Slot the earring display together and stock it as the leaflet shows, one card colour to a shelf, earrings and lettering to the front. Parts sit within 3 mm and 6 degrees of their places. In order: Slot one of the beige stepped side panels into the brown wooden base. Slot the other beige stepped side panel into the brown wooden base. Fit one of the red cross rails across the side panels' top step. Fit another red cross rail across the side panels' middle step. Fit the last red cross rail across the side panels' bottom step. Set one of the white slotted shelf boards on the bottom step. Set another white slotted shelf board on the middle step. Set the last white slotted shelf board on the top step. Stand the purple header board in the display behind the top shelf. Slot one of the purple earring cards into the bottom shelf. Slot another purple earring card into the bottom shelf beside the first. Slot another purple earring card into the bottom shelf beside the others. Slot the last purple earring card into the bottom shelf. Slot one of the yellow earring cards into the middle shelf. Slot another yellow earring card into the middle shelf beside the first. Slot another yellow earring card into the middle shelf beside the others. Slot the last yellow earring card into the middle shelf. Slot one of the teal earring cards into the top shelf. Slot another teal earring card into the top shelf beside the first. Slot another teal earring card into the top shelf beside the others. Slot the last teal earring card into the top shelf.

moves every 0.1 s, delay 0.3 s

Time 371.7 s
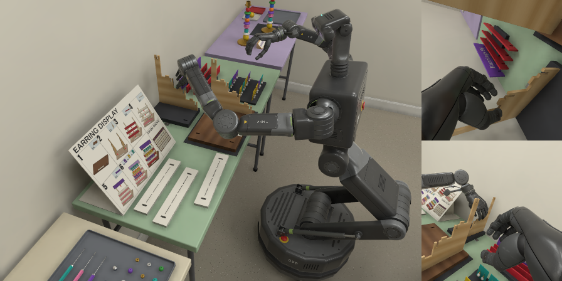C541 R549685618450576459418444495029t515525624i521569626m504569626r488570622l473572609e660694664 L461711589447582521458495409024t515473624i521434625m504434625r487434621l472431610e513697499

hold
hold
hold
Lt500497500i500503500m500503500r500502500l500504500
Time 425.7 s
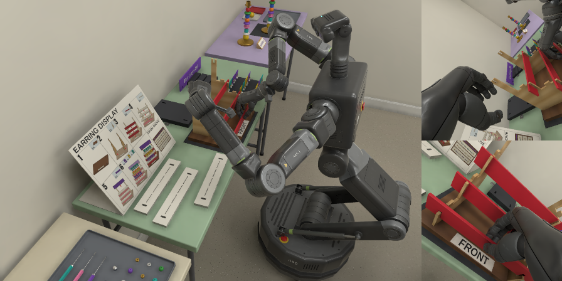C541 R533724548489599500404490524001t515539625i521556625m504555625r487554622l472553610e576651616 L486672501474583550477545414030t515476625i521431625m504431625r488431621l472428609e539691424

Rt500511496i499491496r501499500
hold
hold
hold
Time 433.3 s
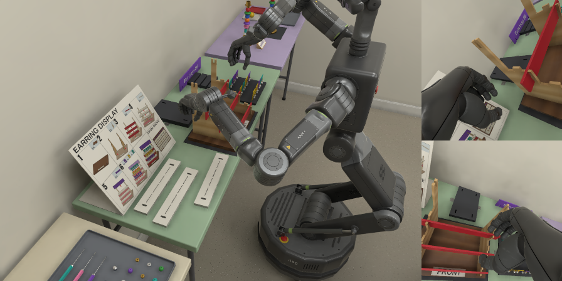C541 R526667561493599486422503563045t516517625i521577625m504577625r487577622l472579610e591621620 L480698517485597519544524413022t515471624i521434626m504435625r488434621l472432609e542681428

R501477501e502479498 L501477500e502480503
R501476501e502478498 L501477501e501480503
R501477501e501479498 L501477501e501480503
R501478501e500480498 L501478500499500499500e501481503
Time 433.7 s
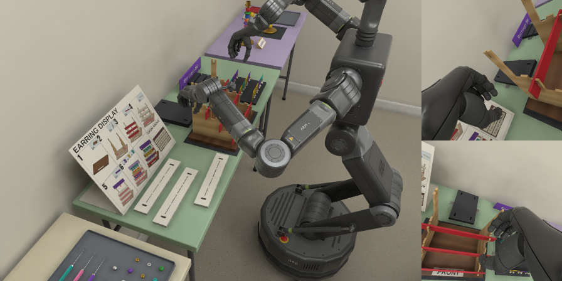C541 R526658561493599487422503563045t516517625i521577625m504577625r487577622l472579610e592612619 L480689517485597519544524413022t515471624i521434626m504435625r488434621l472432609e542673429

R501481501e500481499 L501480500e502481502
R501486501e499485500 L502485501e502485501
R502492500 L502491501e502492501
R502496500 Le501499501
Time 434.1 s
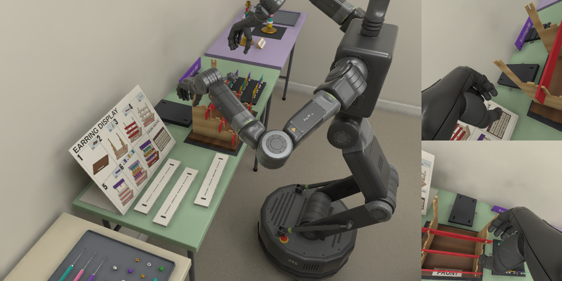C541 R525649562493599486422503563045t516517625i521577625m504577625r487577622l472579610e593604619 L480681517486597518544523413022t515471624i521434626m504435625r488434621l472432609e543665431

hold
hold
R502497501499500500500
R502498501
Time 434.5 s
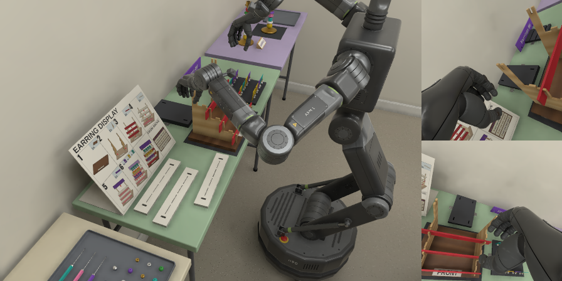C541 R525647562493599486422503563045t516517625i521577625m504577625r487577622l472579610e593600619 L480679517486597518544522413022t515471624i521434626m504435625r488434621l472432609e543661431

L501498501
B500504500
B500510501
B499518502
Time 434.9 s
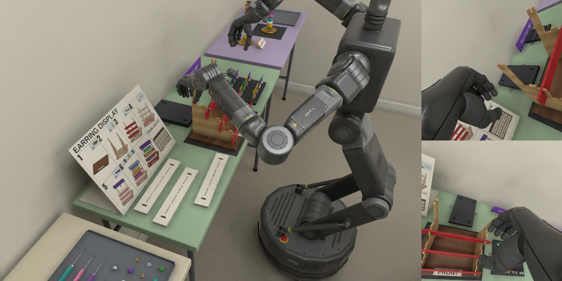C541 R525647562493599486422504563045t516517625i521577625m504577625r487577622l472579610e593600620 L480678517486597518544523413022t515471624i521434626m504435625r488434621l472432609e543662431

B499525504
B499532504
B498538505
B498543505
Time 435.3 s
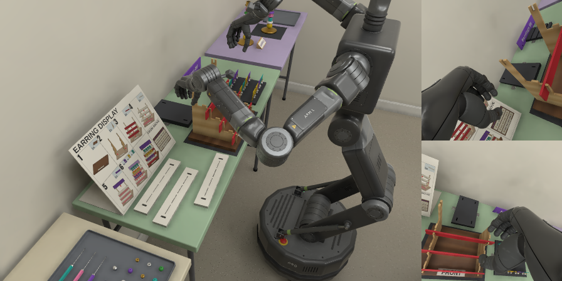C541 R523647557493599485422504562045t516517625i521577625m504577625r487577622l472579610e591600616 L478678513486597518544522413022t515471624i521434626m504435625r488434621l472432609e542662428

B498548506
B498552506
B498555507
B498558507
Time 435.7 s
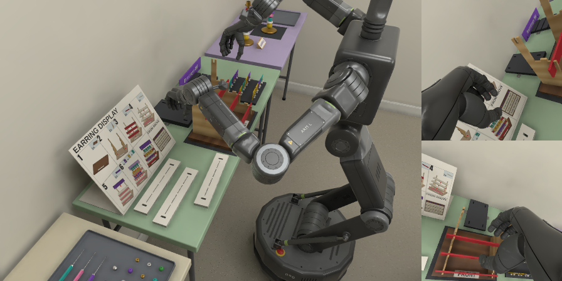C541 R515647539494599485421504561045t516517625i521577625m504577625r487577622l472579610e583600601 L471678494485597518546523414022t515471624i521434626m504435625r488434621l472432609e537662412

B498558507
B497559507
B497558507
B498557507
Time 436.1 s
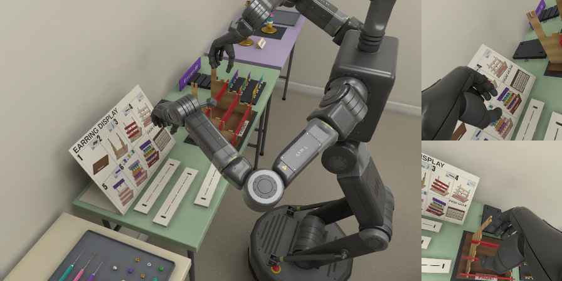C541 R505647515494599485420504559045t516517625i521577625m504577625r487577622l472579610e571600578 L461678469485597518547523415022t515471624i521434626m504435625r488434621l472432609e529662389

B498554507
B498551506
B498546505
B499541505
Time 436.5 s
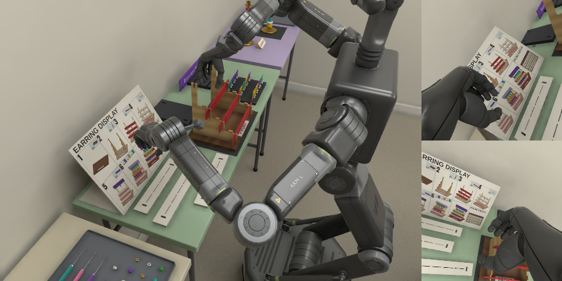C541 R496647492494599485419504558045t516517625i521577625m504577625r488577622l472579610e560600555 L453678446485597517549523416022t515471624i521434626m504435625r488434621l472432609e521662364

B499535505
R502499502500500500500 B499528504
B499522502
B499515501
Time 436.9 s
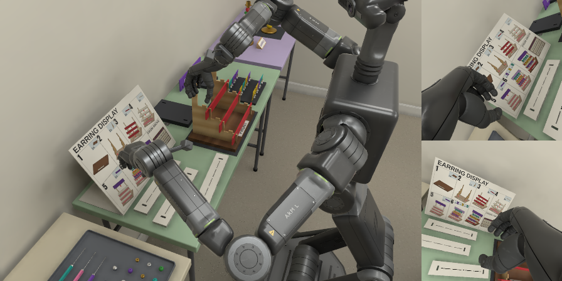C541 R487647469495599485418504556045t516517625i521577625m504577625r487577622l472579610e551600535 L445678422485597517551523417022t515471624i521434626m504435625r488434621l472432609e515662344

B499508501
hold
hold
hold
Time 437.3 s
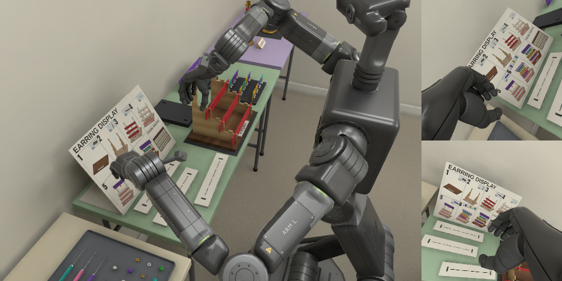C541 R484647461495599485417504556045t516517625i521577625m504577625r487577622l472579610e547600525 L442678413484597517551523417022t515471624i521434626m504435625r488434621l472432609e513662334

hold
hold
R498504504499504499500 L500500501500498499500
R495511510497509499500 L500501504499497498500
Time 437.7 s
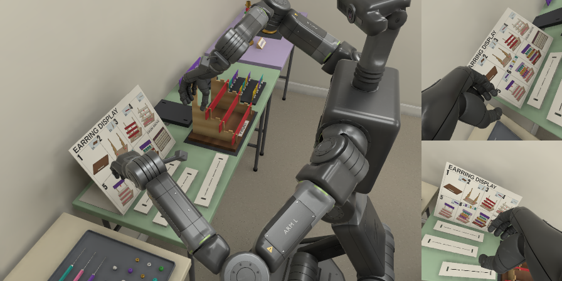C541 R484647461495599485417504556045t516517625i521577625m504577625r488577622l472579610e546600524 L443678414484597517551522417022t515471624i521434626m504435625r488434621l472432609e513662333

R492524517494514498500 L499510508498494497500
R489533520493517498500 L497520509497492496500
R488540521493518497500 L496528509497491494500
R487540520493518498500 L495529509497490494500
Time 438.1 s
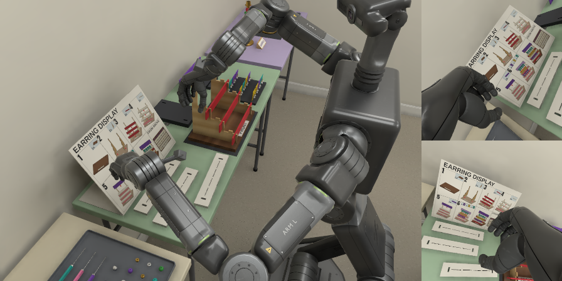C541 R482650463495598483422506562045t516517625i521577625m504577625r488577622l472579610e546601524 L442679414486598516554521418022t515471624i521434626m504435625r488434621l472432609e512662334

R488540519493518498500 L496529509497490494500
R489539519494519497500 L496529509497490495500
R489540520494519497500 L496529510497490494500
R489540520493519497500 L496529510497489494500
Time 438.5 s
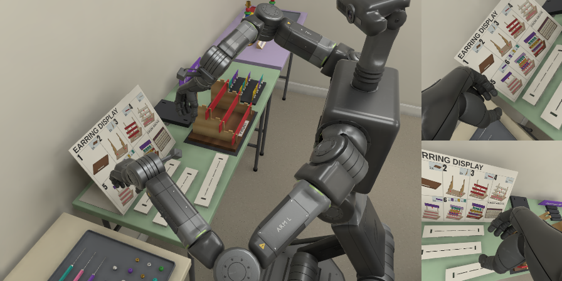C541 R477666470493597475439516578045t516517625i521577625m504577625r487577622l472579610e543610527 L440690417492599510565513425022t515471624i521434626m504435625r488434621l472432609e510666338

R488540520493518498500 L496529510497489494500
R488540520493518498500 L496530509496490495500
R488540520493518498500 L496529509496490495500
R489540520493519497500 L496529509497490495500
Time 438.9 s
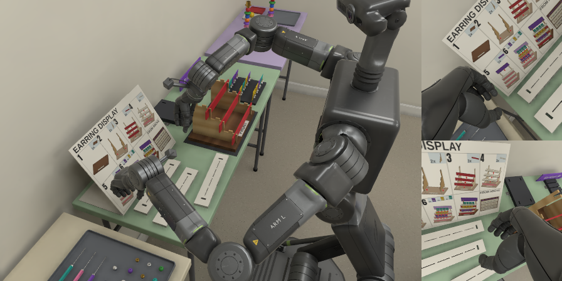C541 R472682478490594468462526589045t516517625i521577625m504577625r487577622l472579610e541620528 L438702421499600506576504435022t515471624i521434626m504435625r488434621l472432609e508671344

R489540519493519497500 L495529509497490494500
R489540519493519497500 L495530509497490494500
R489540519493518498500 L495529510497490494500
R489540520494518498500 L496528509497490495500
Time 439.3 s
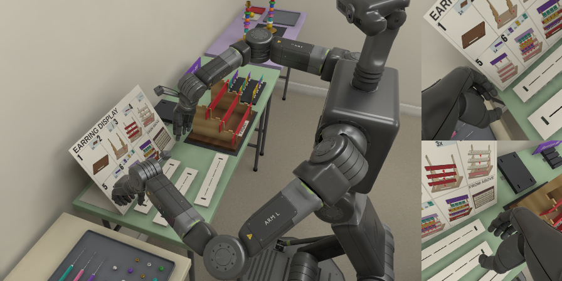C541 R466698485485591462486536592045t516517625i521577625m504577626r487577622l472579610e540631528 L436715424506600502584496446022t515471624i521434626m504435625r488434621l472432609e507675351

R489540519494518498500 L497525507497492496500
R489539518494518497500 L499520504498495498500
R492535515495514498500 L500514502
R495529510497510499500 L501509501500499500500
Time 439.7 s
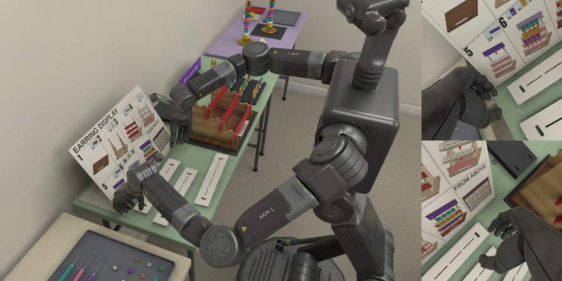C541 R461715493478588459511544589045t516517625i521577625m504577625r487577622l472579610e538642525 L434727427515599499590486459022t515471624i521434626m504435625r488434621l472432609e505679361

R498520505498505500500 L501505501
R500511502 L501502501
hold
hold
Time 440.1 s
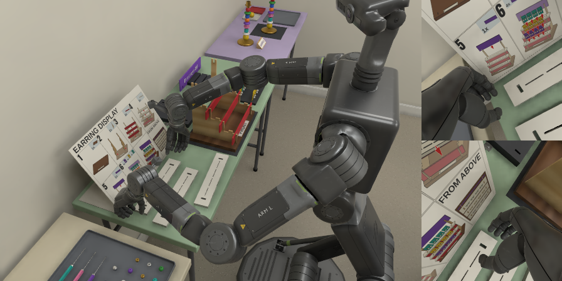C541 R457728498473586457528549583045t516517625i521577625m504577626r487577622l472579610e537652518 L434733428517599499591484462022t515471624i521434626m504435625r488434621l472432609e505681364

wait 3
L502498500
L502498501
hold
hold
R504496499 L506496498
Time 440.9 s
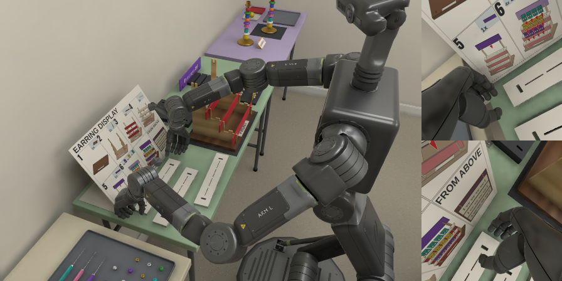C541 R457730498473586457528550582045t516517625i521577625m504577626r487577622l472579610e537654516 L434733428516599499591484462022t515471624i521434626m504435625r488434621l472432609e505682364

R507495497500499500500 L510494496500499500500
R507497497 L509497495
R504501498 L505501498
R502502500 L502502500
hold
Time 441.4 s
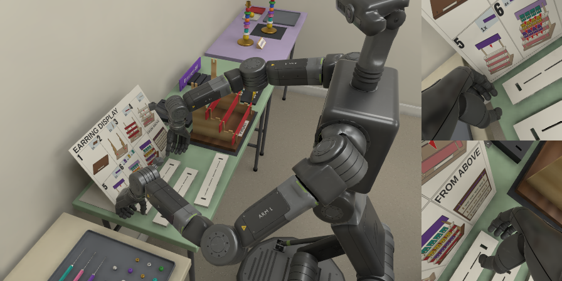C541 R458729497473586457528550582045t516517625i521577625m504577626r487577622l472579610e537653518 L436732427516599499591484462022t515471624i521434626m504435625r488434621l472432609e506682363

hold
hold
R502507501 L501507500
R501515501500500501500 L501515500
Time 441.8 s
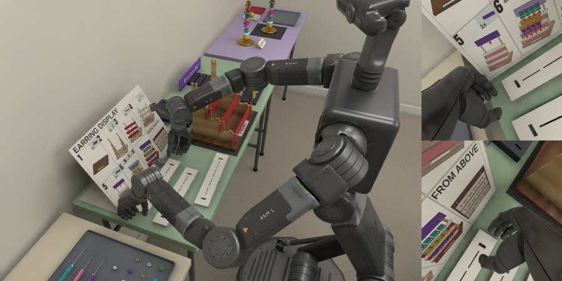C541 R459730497474586457527550583045t516517625i521577625m504577626r487577622l472579610e537654518 L437733427517599499591484463022t515471624i521434626m504435625r488434621l472432609e507682362

R501518500 L502518501
R501514500 L502514501
R502510501 L501509500
R502506501 L501505500
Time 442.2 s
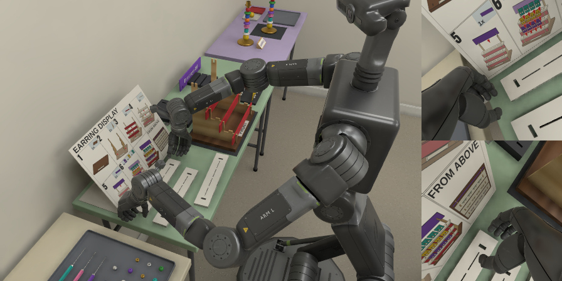C541 R459733497473586457527550582045t516517625i521577625m504577626r487577622l472579610e537655517 L436736427517599499591484463022t515471624i521434626m504435625r488434621l472432609e507683362

hold
hold
hold
R500498497 L502499503
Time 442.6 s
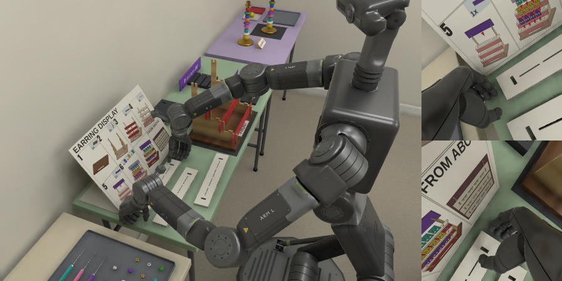C541 R458738497473586457527550582045t516517625i521577625m504577625r487577622l472579610e538658515 L437741427517599499591484463022t515471624i521434626m504435625r488434621l472432609e508685363

R499498494 L504499507
R498498490 L505498511
R498499490 L506498512
R498499492 L505498510
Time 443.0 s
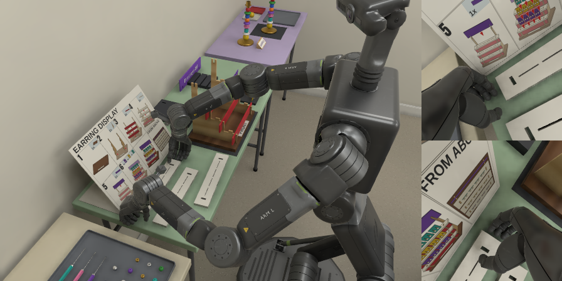C541 R458738496473586457527550583045t516517625i521577625m504577626r488577622l472579610e537658514 L437741427517599499591484463022t515471624i521434626m504435625r488434621l472432609e508685364

R499497493m501498500e498505492 L504496509
R500485493i500497500 L504483508i501500500e496494499
R502470494i500495500m501495499 L505468508e493489495
R504454496i500493500m500493499 L508454509
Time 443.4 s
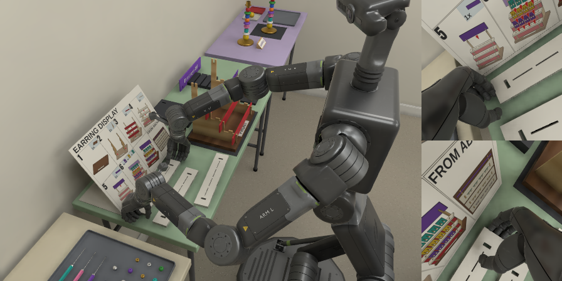C541 R457738494473587458527549583048t516517625i521580625m503580626r487579622l472579610e536658511 L438741430516599498592484464021t515471624i520435626m504435625r488434621l472432609e508685365

R510449498i499492500m500492499r500496499 L514449510i502501499
R518449500i499491500m500491499 L522448513
R525452503r500496499 L529451515
R532457506i500490499m500491498r500496500 L537457519
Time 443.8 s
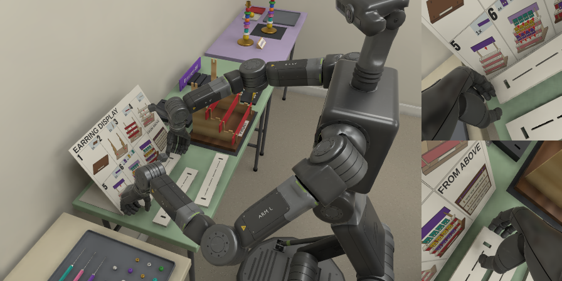C541 R458726494473587458527548583049t516517625i521581626m504581626r487580622l472579610e537654516 L439729431516599498592484464022t515471625i520434626m504435625r488434621l472432609e506682363

R538464509m501490498 L543464522i503500501
R544472510i500490499m501490498r500496500 L548472524
R547478511i500490499m501490498 L551478525
R548483513i500489498m500489498 L553484526i503500500
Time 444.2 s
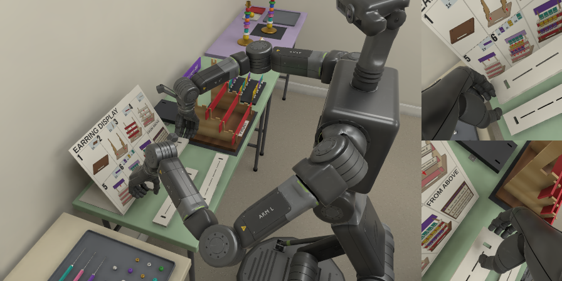C541 R469709499473587459528548583048t516517625i521580626m504580626r487578621l472579610e542644531 L449712434516599498592485464021t515471625i520435625m504435625r488434621l472432609e504678361

R548487515 L554488528
R547489517i499489498m500489498 L553490531
R545491520m500489498 L552492534
R543493523i499489499 L550493537i503499500e498508534
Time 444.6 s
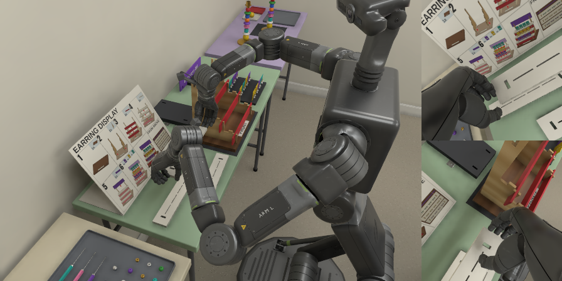C541 R487702506473587459528548583047t516517625i521578625m504579625r487577622l472579610e555639548 L467704442516599498592485465021t515471625i520435625m504435625r488434621l472432609e505680362

R542496525 L548495540
R539498528m501488498 L545497542
R537500530i500488499 L544499544i504500500
R534502533 L541501547
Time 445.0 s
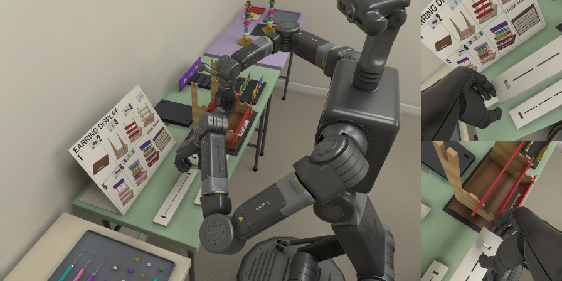C541 R505699517473587459528548583046t516517625i521578625m504579625r487577622l472579610e571637560 L485702453516599498592485465022t515471625i521435625m504435625r488434621l472432609e505683371

R532504534m500487497 L538503549e505504549
R528506536i500487498r501498500 L535504550e499493546
R525507536 L533505551i503501501e493481543
R523508537m501486497 L530507552e491473543
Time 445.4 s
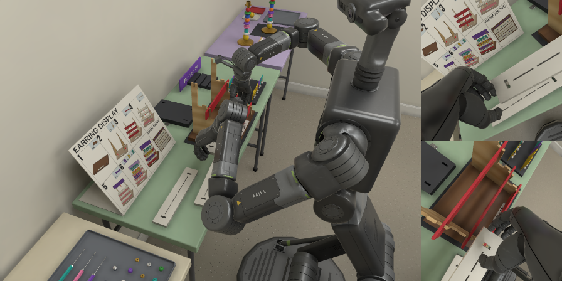C541 R520700533473587459528548583047t516517625i521578626m504579626r487577622l472579610e591637568 L500703468516599498592484465022t515471625i521434625m504435625r488434621l472432609e506687388

R521509537i499487498 L529508553e493470544
R521511538i499487498 L528509553e498471547
R520511539m500486497 L528508553e504473548
R519511539i499486498m500485497r499498500 L528509553e508471549
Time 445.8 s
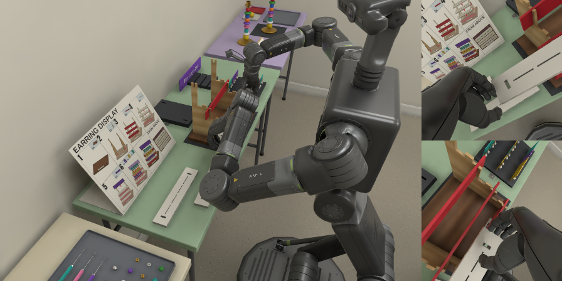C541 R531703551473587458528548583046t516517625i521578625m504578625r488577622l472579610e609637571 L510706486516599497592484465021t515471625i521436626m504435625r488434621l472432609e504681404

R517512537 L525509552i503499500e511469547
R507517528r499499499 L515514543e511476537
R497521518 L506518533e512489525
R491517505m500486496 L500515520i504499500
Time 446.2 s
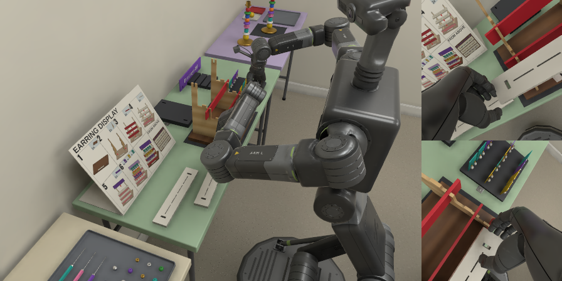C541 R540708570474587458528548583045t516517625i521577625m504578625r488576622l472579610e622637570 L519711505516599497592484465021t515471625i521436626m504435625r488434621l472432609e504670422

R491510496r500501500 L500507511
L503501506
R495500490i500488498 Li503499500
Rm501487497
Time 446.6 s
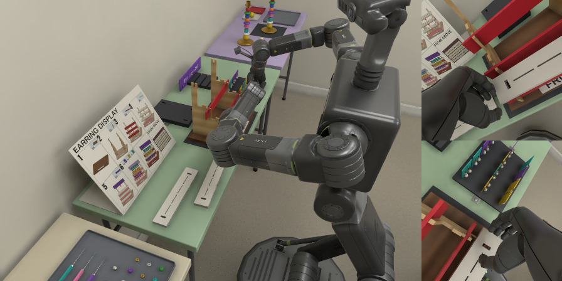C541 R540715579474587458528548583045t516517625i521576625m504577625r487576621l472579610e622638570 L519718515516599497592484465021t515471625i521435626m504435625r488434621l472432609e507664431

L507497506i503498500
hold
hold
Ri500489498m501487497 Li502499500
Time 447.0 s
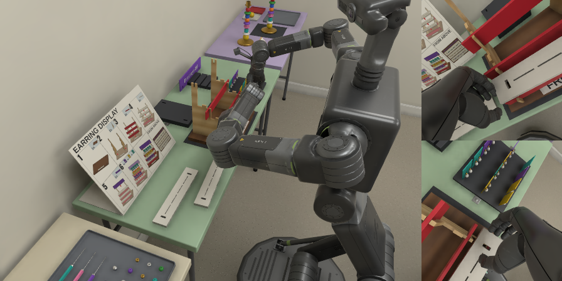C541 R540715580474587459528548583044t516517625i521576625m504576625r487577621l472579610e622639570 L519719515516599497592484465022t515471625i522435625m504435625r488434621l472432609e508665431

R495500489 Li502500500
R495502488498498502500 L507499503502502501500
R495503487498497503500 L508500501502501501500
R495502488i500489499 L508500502502501501500
hold
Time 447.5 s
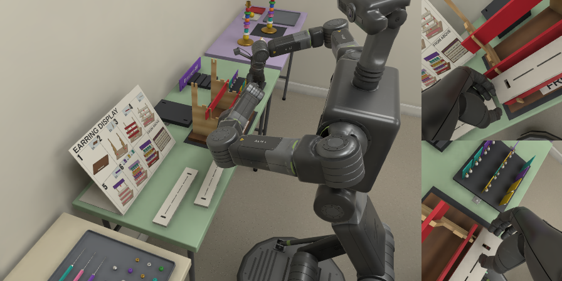C541 R540715579473587459528548583044t516517625i521576625m504577625r487577621l472579610e621639570 L519719515516599498592484465022t515471625i521434625m504435625r488434621l472432609e508665431

R496500490498499502500i500490499 Li503501500
Rm500487497
hold
hold
